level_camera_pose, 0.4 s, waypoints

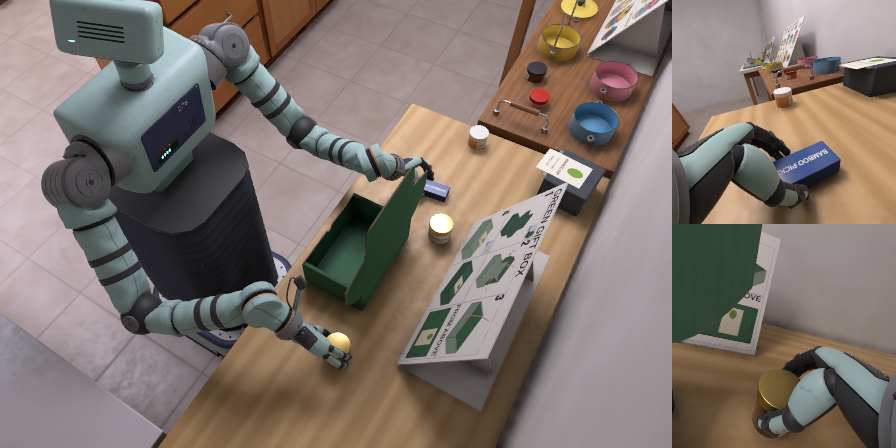R -42 1087 400, 48 86 18, 56 -14 -82, 52, tips 13 7 105, 18 72 106, 3 72 105. L 186 1108 841, 50 83 -25, -44 -1 -90, 42, tips 13 -12 105, 18 -66 106, 4 -66 105. Base. Camera 1130, -4 84 55, 100 4 0
R489772350548586518556486418052t500500500i500500500m500500500 L547777460550583475456499410042t500500500i500500500m500500500 B500500500

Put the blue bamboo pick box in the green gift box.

R489772350548586518556486418038t501512499i500493500m500495499 L547778460550583474456499410019t500494500i500509500m500508500
